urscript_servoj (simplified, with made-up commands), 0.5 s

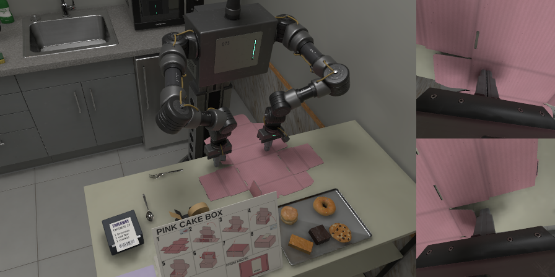R joints 88 24 -120 123 -64 -18 5, 380 -185 13, 0 0 -100, 1 -100 0, 0. L joints 88 6 -118 115 -64 -14 17, 379 75 15, 0 0 -100, 1 -100 0, 0. Torso joints 796. Base. Camera 1263 -662 1194, -63 31 -71, 39 92 5
right: servoj([1.5307, 0.4182, -2.1001, 2.1433, -1.1185, -0.3167, 0.0851])
right: rq_move(255)
left: servoj([1.5364, 0.1066, -2.0673, 2.0073, -1.1236, -0.2378, 0.2919])
left: rq_move(255)
set_torso([0.796])
set_base([0.000, 0.000, 0.0000])

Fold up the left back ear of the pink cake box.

right: servoj([1.5199, 0.6101, -2.0306, 2.2032, -0.9754, -0.3031, -0.1005])
left: servoj([1.5279, 0.1062, -2.0729, 1.9975, -1.1192, -0.2425, 0.2829])
left: rq_move(243)
set_base([0.000, 0.000, -0.0001])
